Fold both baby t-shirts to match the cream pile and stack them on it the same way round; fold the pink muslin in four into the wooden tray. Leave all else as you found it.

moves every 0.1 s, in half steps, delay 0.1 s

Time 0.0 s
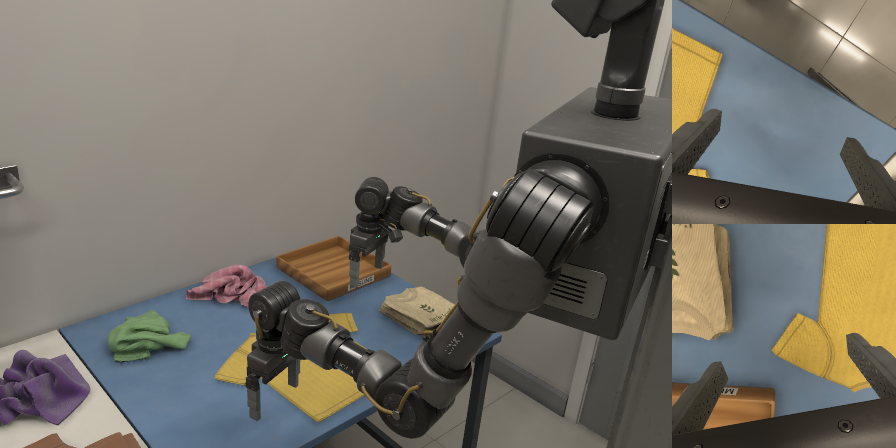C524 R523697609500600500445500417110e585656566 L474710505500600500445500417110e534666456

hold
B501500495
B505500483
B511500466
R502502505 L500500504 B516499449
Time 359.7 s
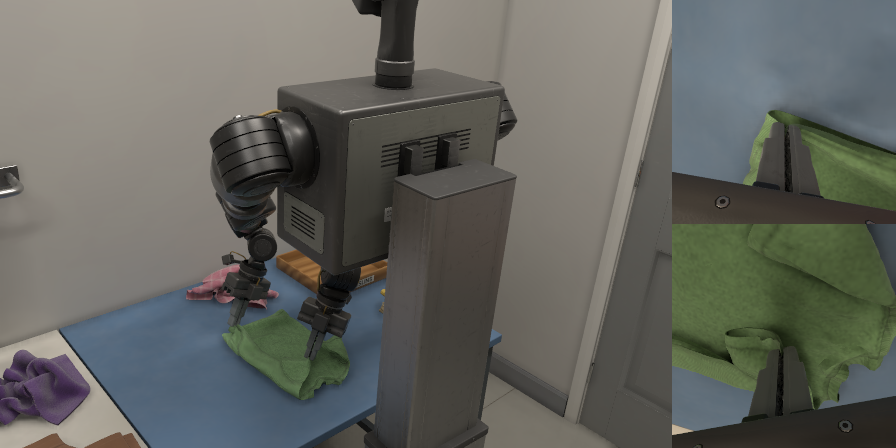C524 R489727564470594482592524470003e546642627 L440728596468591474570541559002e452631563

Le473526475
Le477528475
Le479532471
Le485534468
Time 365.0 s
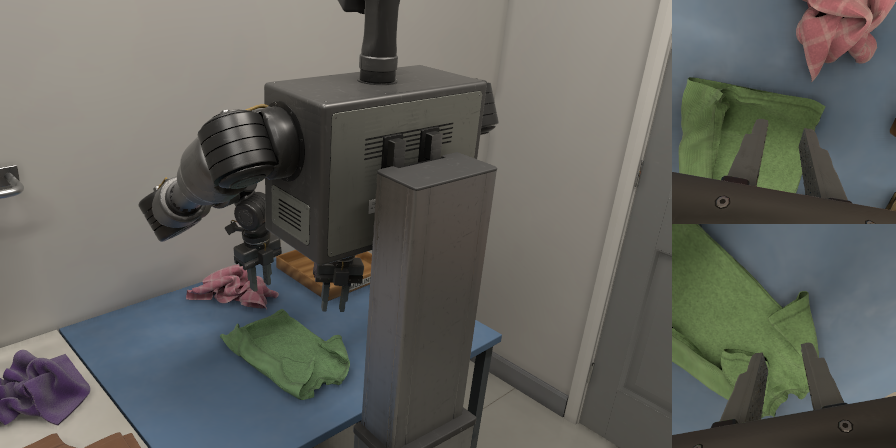C524 R502707586491600496598509516033e527621642 L456708611505599510576489565030e417633555

hold
hold
hold
hold
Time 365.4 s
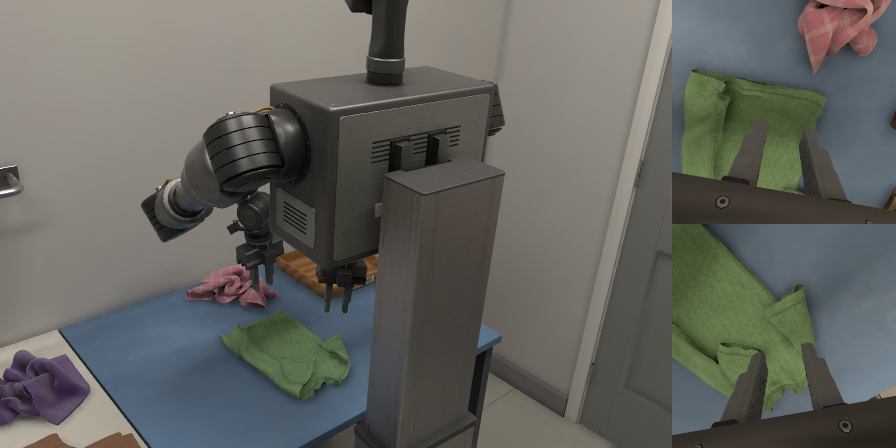C524 R504707583491600497598510516033e527621642 L458706609505599511576489564030e418633555

hold
hold
hold
L500502500
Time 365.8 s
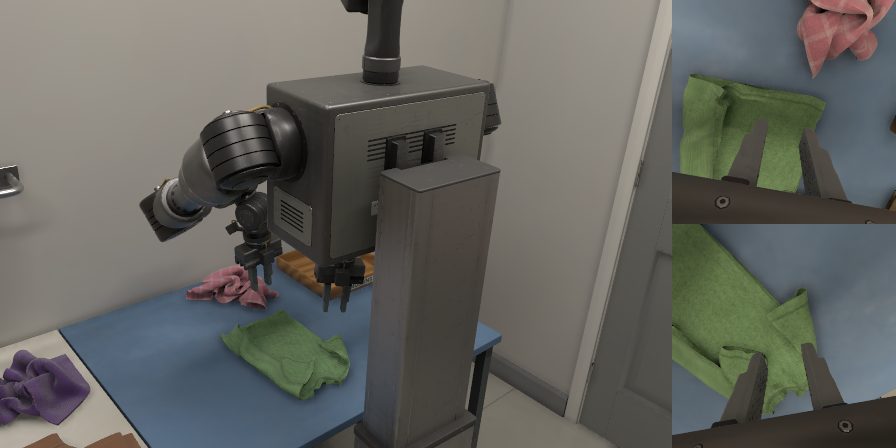C524 R503707583491600497598510516033e527621642 L458706609505599511576489564030e418633555

R498512504e500510500 L498512504e500510500
R499528502e500526500 L499528502e500526500
R500544500e503544499 L501542498e500542500
R501548498e503548499 L501548498e501548498
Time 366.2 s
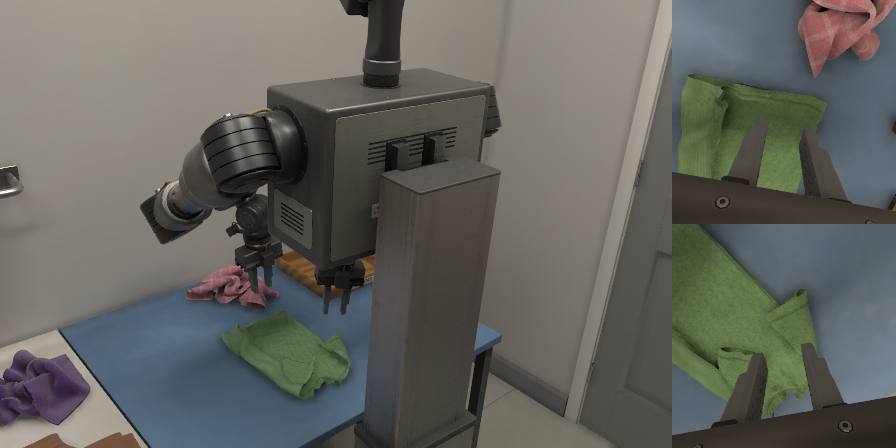C524 R503711584491600497598509516033e527625642 L458710609505599511576489565030e418637555

R501546498e503548499 L500546500e500546500
R500538500e497540501 L500538500e499542502
R499520502e495522502 L500520500e499526502
hold
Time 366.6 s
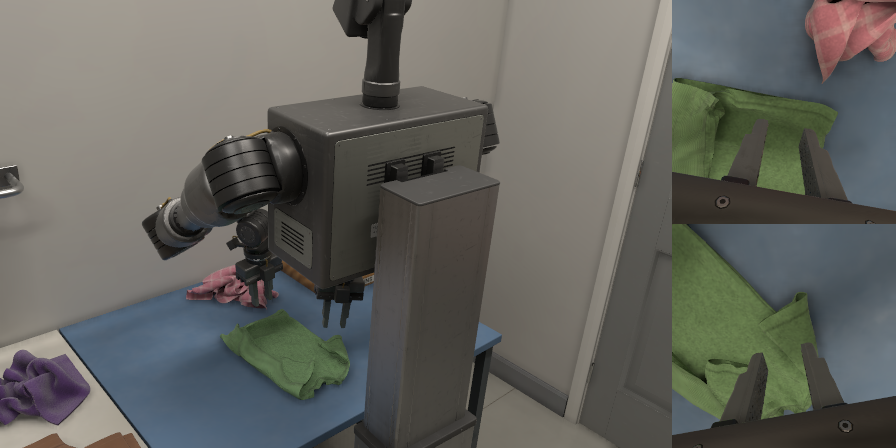C524 R503719584491600497598510516033e527633642 L458719609505599511576489564030e418646555

hold
hold
R501502498
L500502500
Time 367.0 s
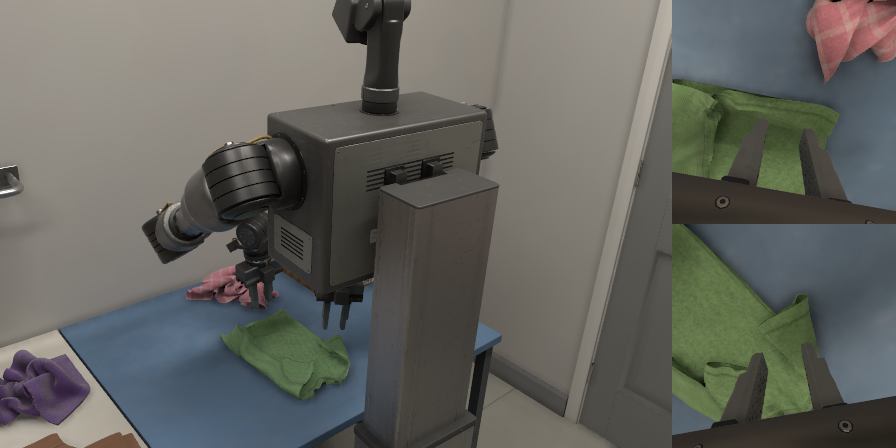C524 R503719584491600497598510516033e527633642 L458719609505599511576489564030e418645555

R500502500501498498500 L501504503
R496506500502490496500 L507506508498500499500
R492512498503482495500 L516508513e515484523
R489518499504476493500 L520510517496500500500e519474532
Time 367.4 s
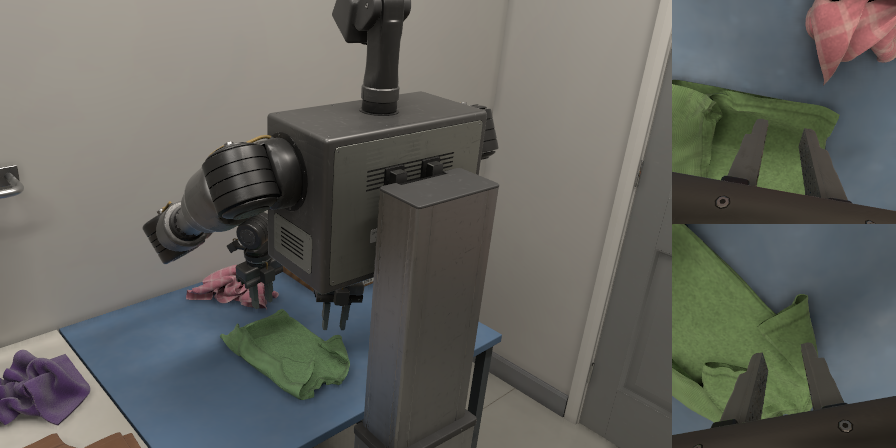C524 R503720584492600497598508521033e525633641 L459720610505599510576489565030e419645557

R489520499505472491500 L523510521496500500500e524472537
R488520498506470489500 L526512524494500499500e532474539
R488520498506470489500 L524514524496500500500e535476536
R489522499505474491500 L524514524496500500500e541478535
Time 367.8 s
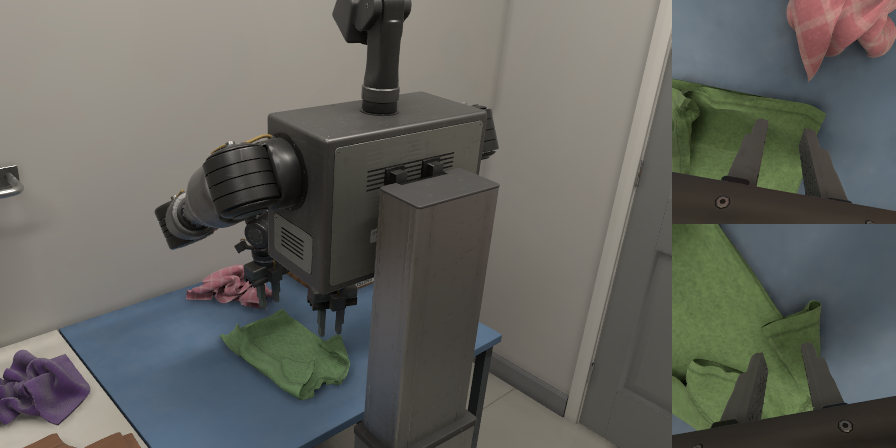C524 R500724583499600500592501539033e519634637 L463722615505600507576492565030e425639564

R496522500504478493500 L521516520496500500500e540486527
R500524500503482495500 L519516516496500503500
R500524500505486496500 L516516513496500503500
R500526500505488496500 L513518509
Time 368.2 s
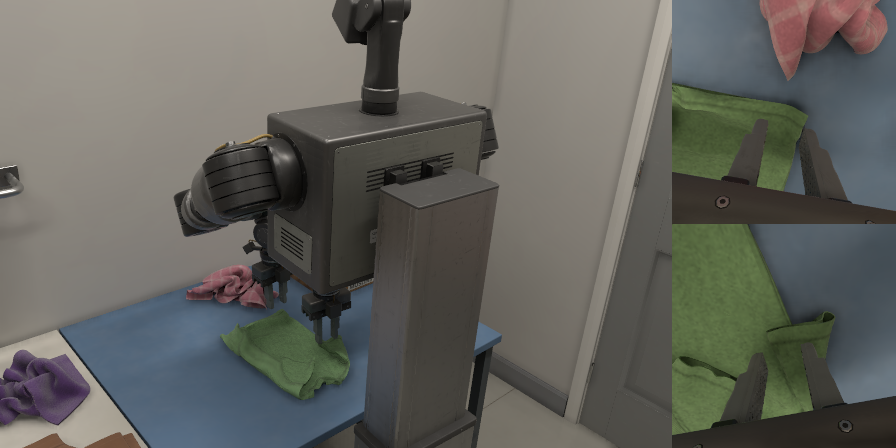C524 R499729583504600502585495552033e516636633 L467726619504600504576494565030e433637569

R500524500505490496500 L508522506499500502500
R500520500502492496500 L506524505498500504500
R500512500501496498495 L506522505
R504506502 L504518505498500504500
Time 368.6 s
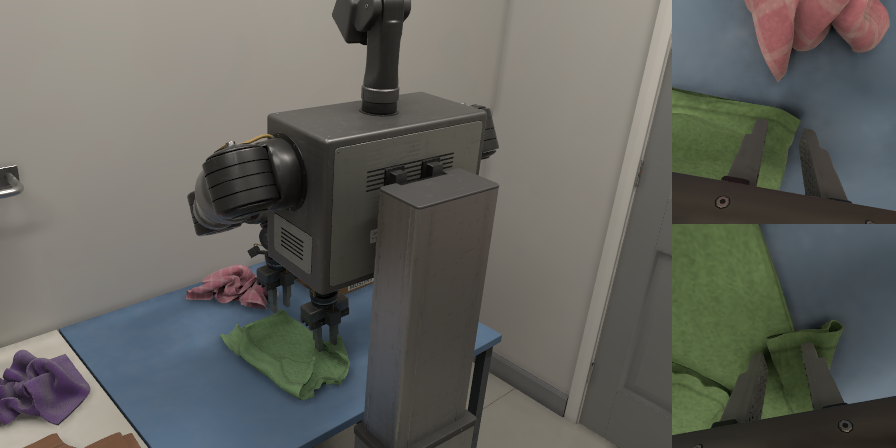C524 R499733583507600505581492558033e515638631 L469730620503600502576497565030e440638571

R505502503500500500490 L504512502
R505500503
R503498504500500500494
R503500504 L500500500
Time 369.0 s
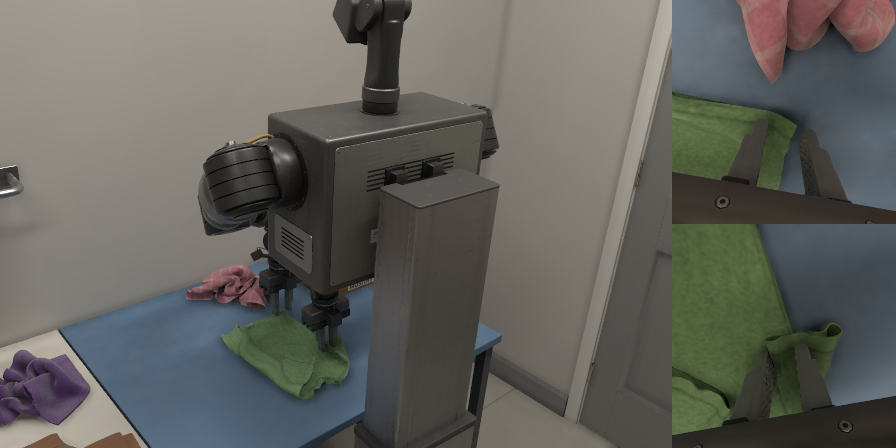C524 R500734584507600505581491558016e516638631 L470732620501600501576498565030e442638571

R505500503500500500496
R507500504
R505500503500500500497
R504500505
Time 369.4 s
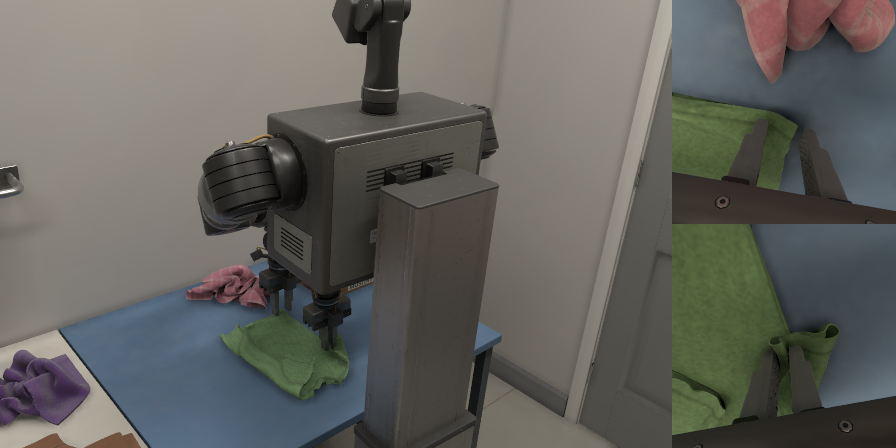C524 R501734585507600505581491558007e517638632 L470732620501600501576498565030e442638571

R505500503500500500495
hold
R504500502
hold
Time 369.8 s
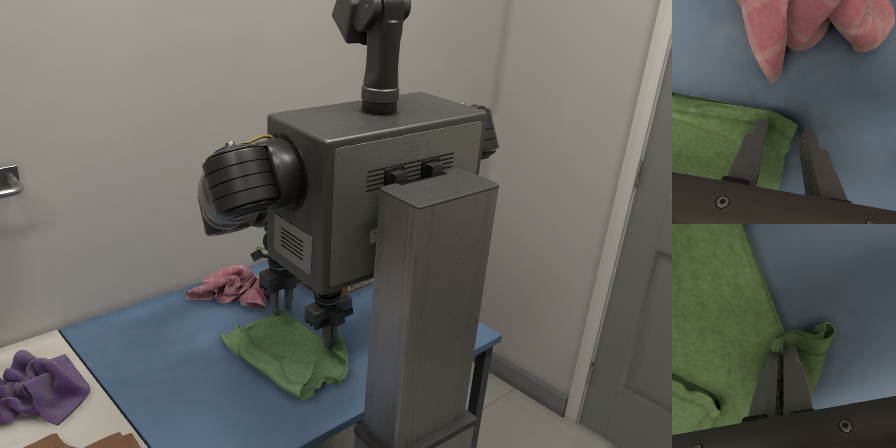C524 R502734585507600505581492558003e517638633 L470732620501600501576498565030e442638571

hold
hold
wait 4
R497500501
hold
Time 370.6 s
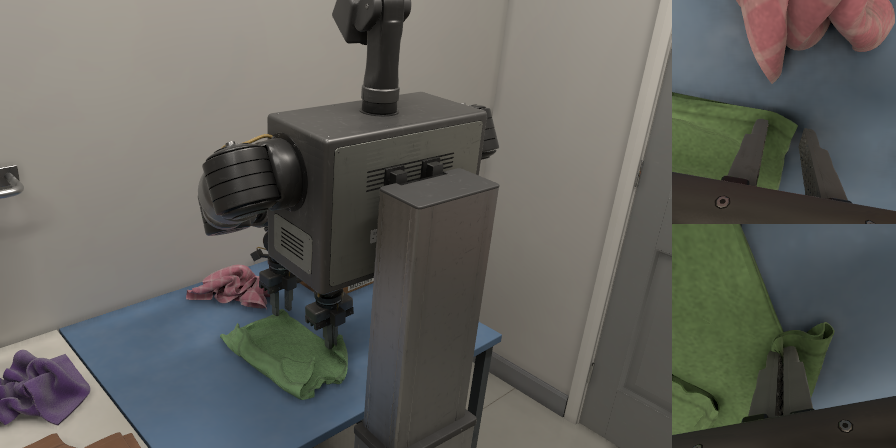C524 R502734585507600505581491558003e517638633 L470732620501600501576498565030e442638571

hold
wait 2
L500502500
L500506500
L500506500
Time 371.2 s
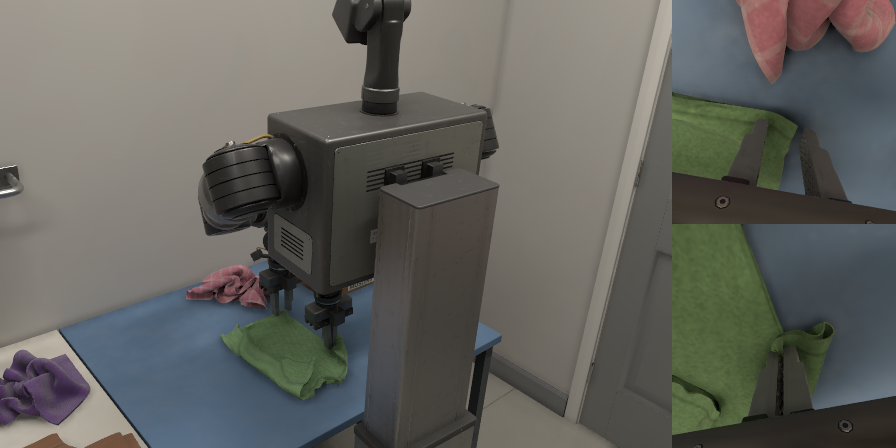C524 R502734585507600505581491558003e517638633 L470733620501600501576498565030e442638571

L500506500
L500506500
L501506498
L501504498
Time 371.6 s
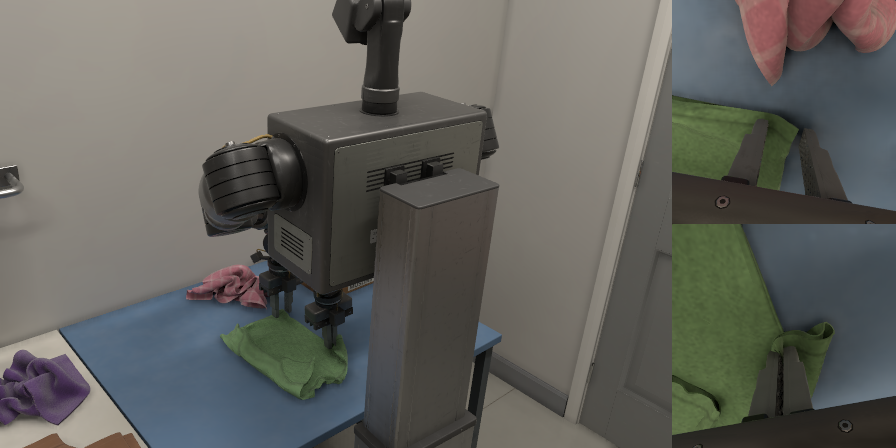C524 R502734585507600505581491558003e517638633 L470734620502600501576498565030e443639571

L500504500
L500506500
L500506500
L500506500
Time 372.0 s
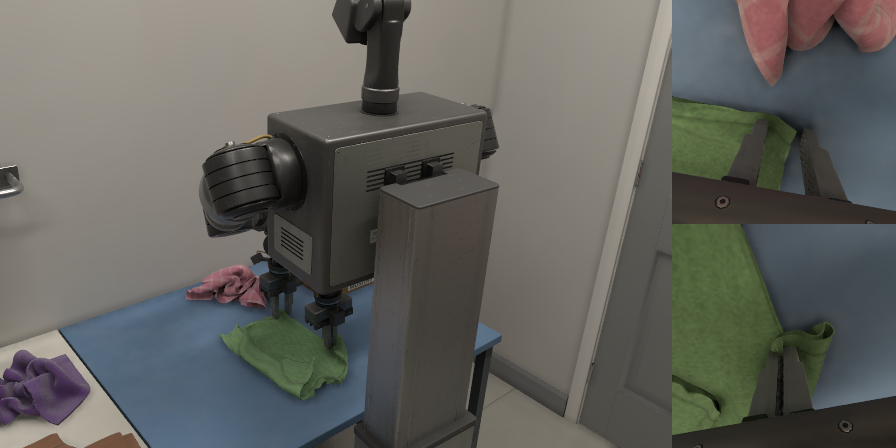C524 R502734585507600505581491558003e517638633 L470735620501600501576498565031e444639571

L500506500500500500497
L498506499
L496506498
L496504495501500498496
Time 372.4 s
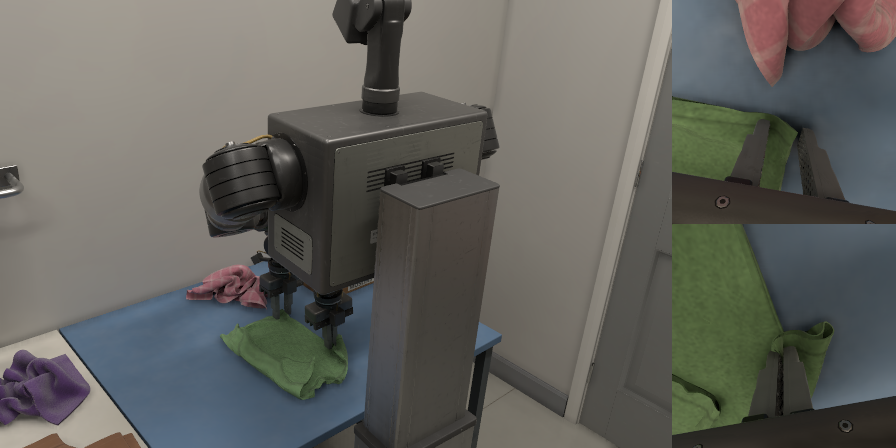C524 R502734585507600505581491558003e517638633 L470735620501600501576498565027e444639571

L496504495500500500492
L496506495
L495506497498500499496
L494504495
